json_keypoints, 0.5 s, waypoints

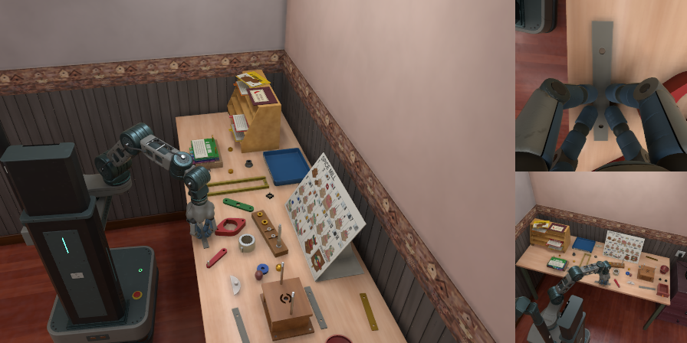R -236 -519 20, 0 0 -100, -56 -83 0, 19, tips 0 -19 158, 20 0 158, 0 20 159, -19 0 159. Base. Camera -1381 -583 1184, 79 -10 -61, -12 -99 1
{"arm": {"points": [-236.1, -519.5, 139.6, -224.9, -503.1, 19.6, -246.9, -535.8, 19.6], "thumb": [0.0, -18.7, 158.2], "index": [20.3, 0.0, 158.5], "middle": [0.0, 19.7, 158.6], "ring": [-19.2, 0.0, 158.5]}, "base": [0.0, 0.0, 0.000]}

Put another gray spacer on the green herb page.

{"arm": {"points": [-236.1, -519.5, 195.9, -229.3, -509.3, 75.9, -243.0, -529.7, 75.9], "thumb": [0.0, -0.8, 148.8], "index": [-5.7, 0.0, 143.6], "middle": [0.0, -5.3, 144.0], "ring": [5.8, 0.0, 143.9]}, "base": [-0.2, 0.0, 0.000]}
